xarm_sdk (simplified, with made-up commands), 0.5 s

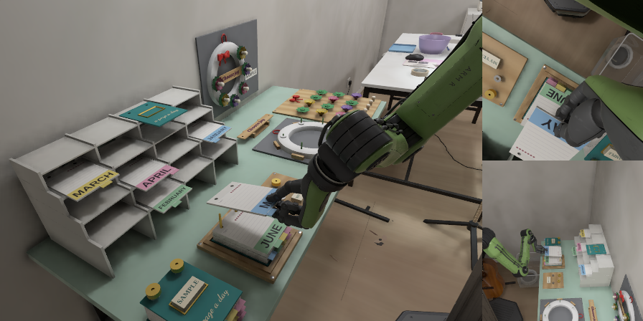R 400 -413 134, 26 -88 -39, -6 39 -92, 0, tips 15 42 123, 24 54 125, 6 53 125, -10 44 55. Base. Camera 726 -85 518, -52 -67 -53, -77 64 -5
arm.set_servo_cartesian([400.1, -412.6, 133.8, -113.0, 2.8, -165.1])
arm.set_gripper_position(0)
arm.move_thumb(15.0, 41.7, 123.0)
arm.move_index(23.7, 53.7, 125.3)
arm.move_middle(6.0, 53.1, 124.5)
arm.move_ring(-10.3, 43.7, 55.4)
base.move(0.0, 0.0, 0.0)

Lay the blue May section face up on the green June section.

arm.set_servo_cartesian([398.5, -413.6, 93.2, -117.2, -3.1, -165.4])
arm.move_thumb(24.9, 91.9, 82.5)
arm.move_index(15.8, 23.2, 106.4)
arm.move_middle(3.8, 25.2, 104.5)
arm.move_ring(-10.3, 43.7, 55.5)
